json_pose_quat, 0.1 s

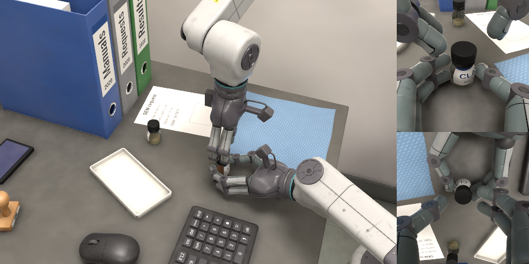R 606 -308 83, 0 0 -100, 71 70 0, 37, tips 0 -28 145, 12 27 147, -12 27 147. L 607 -308 23, 45 -83 -34, -88 -47 0, 30, tips 0 24 146, 12 -23 147, -12 -24 147. Camera 936 246 740, -31 -65 -69, -91 42 2
{"right": {"position": [0.606, -0.308, 0.083], "rotation": [0.002, -0.387, -0.922, 0.001], "gripper": 0.037, "thumb": [0.000, -0.028, 0.145], "index": [0.012, 0.027, 0.147], "middle": [-0.012, 0.027, 0.147]}, "left": {"position": [0.607, -0.308, 0.023], "rotation": [0.293, 0.703, -0.420, 0.493], "gripper": 0.030, "thumb": [0.000, 0.024, 0.146], "index": [0.012, -0.023, 0.147], "middle": [-0.012, -0.024, 0.147]}}

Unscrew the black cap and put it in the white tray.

{"right": {"position": [0.607, -0.308, 0.072], "rotation": [0.002, -0.388, -0.922, 0.000], "gripper": 0.038, "index": [0.012, 0.027, 0.146], "middle": [-0.012, 0.027, 0.146]}, "left": {"gripper": 0.022, "thumb": [0.000, 0.020, 0.146], "index": [0.012, -0.018, 0.147], "middle": [-0.012, -0.019, 0.147]}}
